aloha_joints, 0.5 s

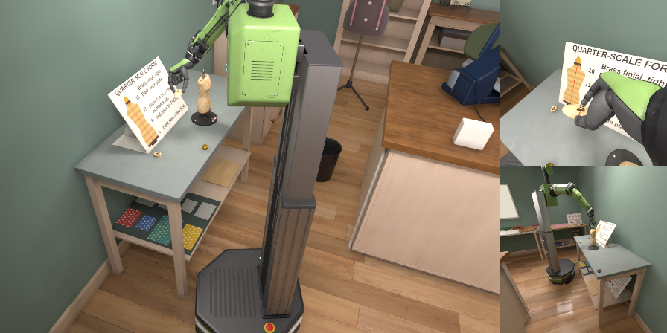R joints -54 87 72 36 116, 323 -525 1021, -1 54 -84, 97 -18 -13, 15, tips 16 25 124, 15 66 125, 7 45 63, -10 43 56. Torso joints 899. Base. Camera 166 950 1811, -10 -76 -64, -100 8 6
[-0.937, 1.510, 1.263, 0.636, 2.024, 0.16, 0.016, 0.025, 0.124, 0.015, 0.066, 0.125, 0.007, 0.045, 0.063, -0.010, 0.043, 0.056, 0.899, 0.000, 0.000, 0.000]

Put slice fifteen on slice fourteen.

[-0.900, 1.511, 0.876, 0.965, 2.039, 0.00, 0.017, 0.037, 0.122, 0.016, 0.054, 0.122, 0.007, 0.045, 0.063, -0.010, 0.043, 0.056, 0.899, 0.000, 0.000, 0.000]
